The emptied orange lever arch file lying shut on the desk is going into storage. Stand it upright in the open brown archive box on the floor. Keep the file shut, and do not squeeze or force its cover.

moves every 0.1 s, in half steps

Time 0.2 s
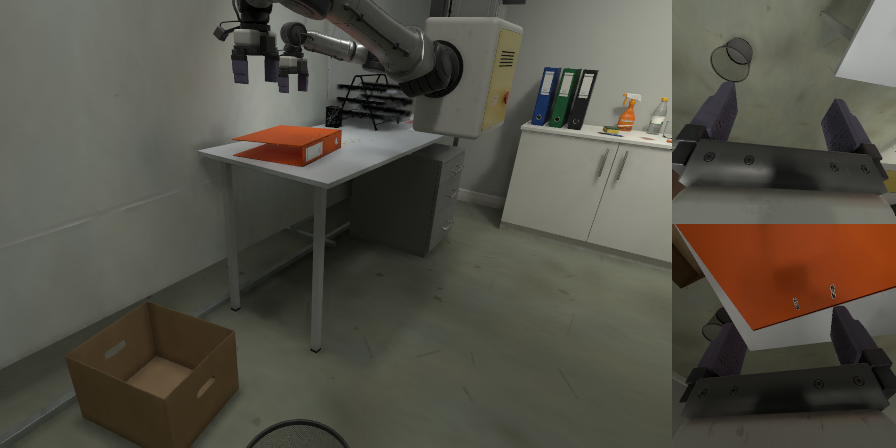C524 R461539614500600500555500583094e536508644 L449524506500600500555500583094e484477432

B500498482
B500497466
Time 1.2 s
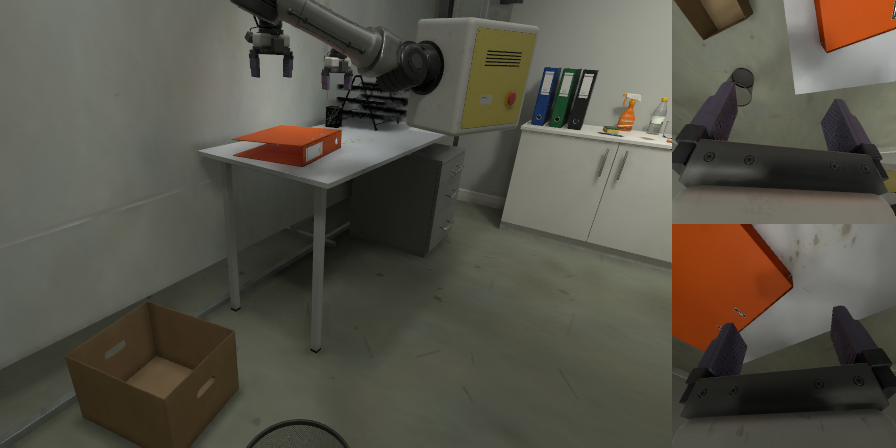C524 R501539658500600500581500558094e579508660 L451524561500600500581500558094e457477478

hold
hold
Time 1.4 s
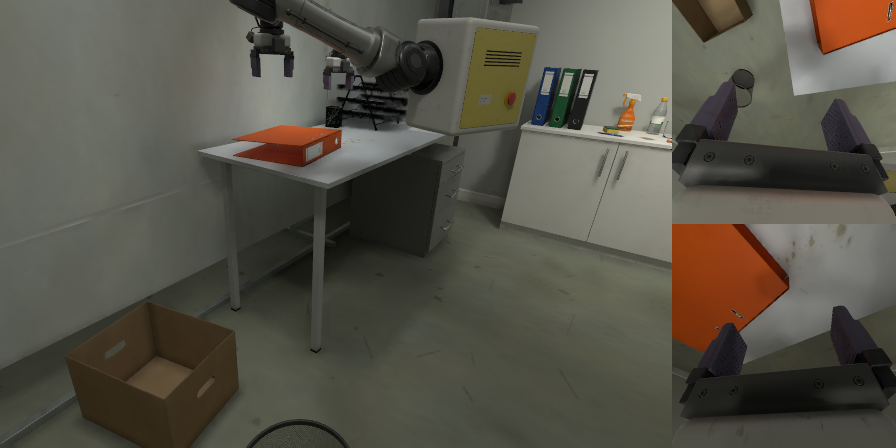C524 R501539659500600500581500558094e581508660 L451524562500600500581500558094e456477480

hold
hold
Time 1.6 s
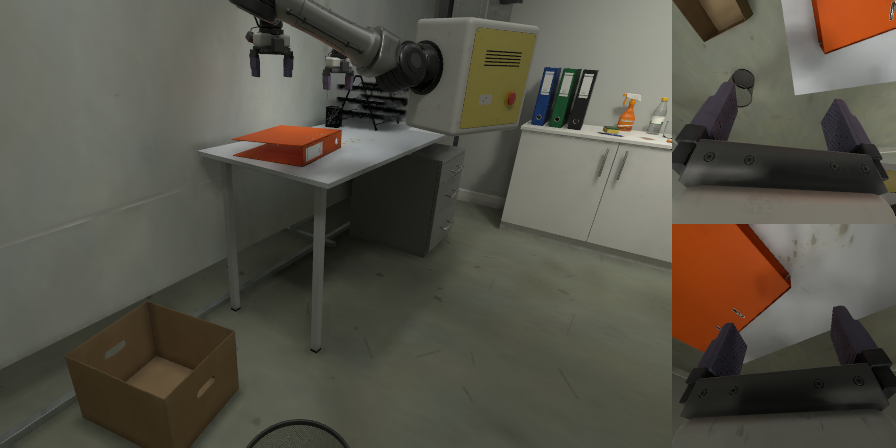C524 R501539658500600500581500558094e581508660 L451524561500600500581500558094e457477480

hold
L504504499501490493460
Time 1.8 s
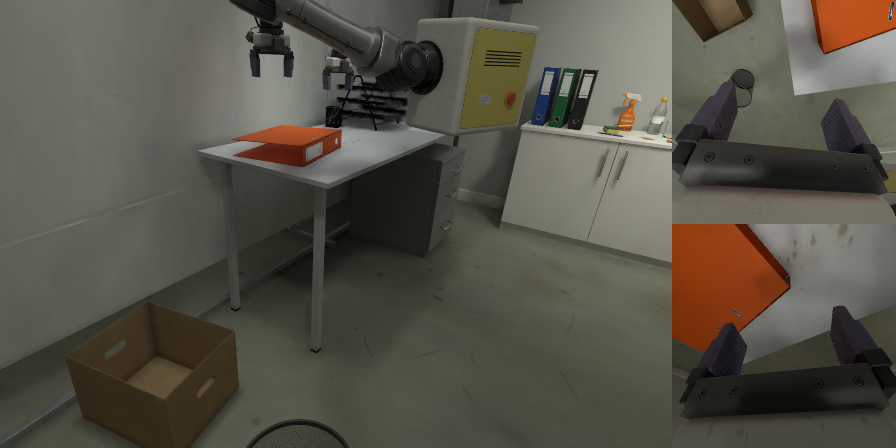C524 R501539659500600500581500558094e581508660 L451524562501600500581499559094e457477480

L508510494503480483460
L513518493502468475460
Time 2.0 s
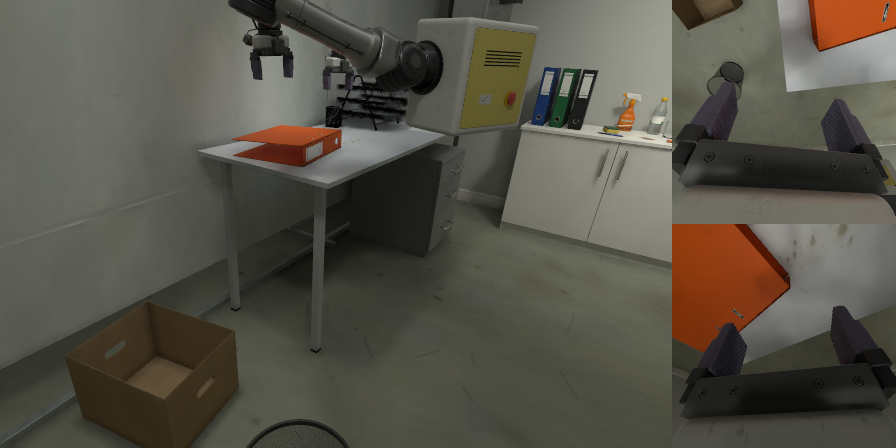C524 R501539659500600500581500558094e581508660 L452525561508600502574493566090e456479479

L515522493502462469500
R500500500 L518526493504460467460
